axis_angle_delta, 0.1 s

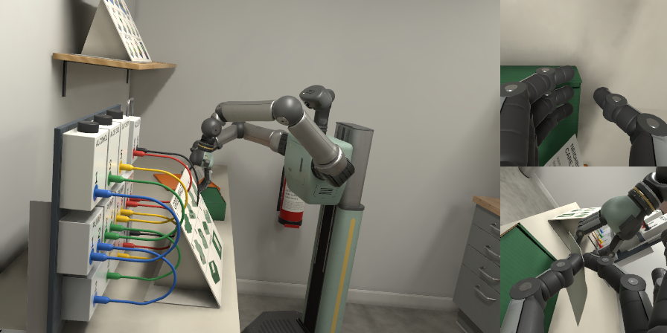R 514 -57 1044, 8 99 -10, 53 4 85, 0, tips 0 -9 145, 23 83 143, 0 5 147, -23 83 143. L 585 95 989, 19 -1 -98, 98 -6 19, 20, tips 0 20 145, 23 -18 146, 0 -18 146, -23 -18 147. Base. Camera 912 1725 1451, -31 -93 -21, -95 29 13

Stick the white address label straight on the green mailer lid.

right position: 0.1 0.0 0.0; rotation: -0.55 0.03 -0.84 0.1; thumb: 0.0 0.4 -0.2; index: 0.0 0.0 0.0; middle: 0.0 -0.8 -0.4; ring: 0.0 0.0 0.0
left position: 0.1 0.0 -0.1; gripper: 2.0; thumb: 0.0 0.0 0.1; index: 0.0 0.0 0.0; middle: 0.0 0.1 0.0; ring: 0.0 0.0 0.0
base: 0.0 0.0 0.0
